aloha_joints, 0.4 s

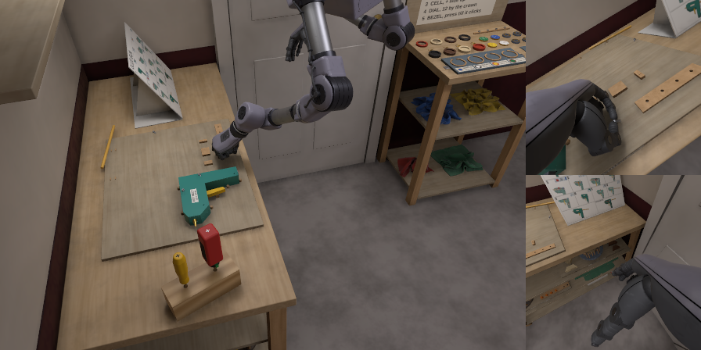R joints -29 1 136 -157 91 -165, 222 -64 1049, -37 44 -82, 92 6 -39, 96, tips 15 -12 123, 26 105 124, 5 106 125, -16 106 122, -40 102 103. L joints -47 25 104 -18 -33 85, 206 425 881, 10 -18 -98, -71 -71 6, 0, tips 15 -35 108, 21 -53 110, 5 -43 68, -12 -41 61, -27 -38 55. Torso joints 730. Base. Camera -633 1236 1846, 47 -56 -68, -79 -61 -4
[-0.815, 0.443, 1.814, -0.321, -0.575, 1.487, 0.00, 0.015, -0.035, 0.108, 0.021, -0.053, 0.110, 0.005, -0.043, 0.068, -0.012, -0.041, 0.061, -0.027, -0.038, 0.055, -0.503, 0.023, 2.379, -2.733, 1.585, -2.882, 1.00, 0.015, -0.012, 0.123, 0.026, 0.105, 0.124, 0.005, 0.106, 0.125, -0.016, 0.106, 0.122, -0.040, 0.102, 0.103, 0.730, 0.000, 0.000, 0.000]

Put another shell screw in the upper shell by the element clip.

[-0.835, 0.463, 1.848, -0.315, -0.594, 1.499, 0.00, 0.016, -0.038, 0.107, 0.021, -0.050, 0.108, 0.005, -0.043, 0.069, -0.011, -0.041, 0.061, -0.027, -0.039, 0.055, -0.503, 0.023, 2.379, -2.733, 1.585, -2.882, 1.00, 0.015, -0.012, 0.123, 0.026, 0.105, 0.124, 0.005, 0.106, 0.125, -0.016, 0.106, 0.122, -0.040, 0.102, 0.103, 0.730, 0.000, 0.000, 0.000]
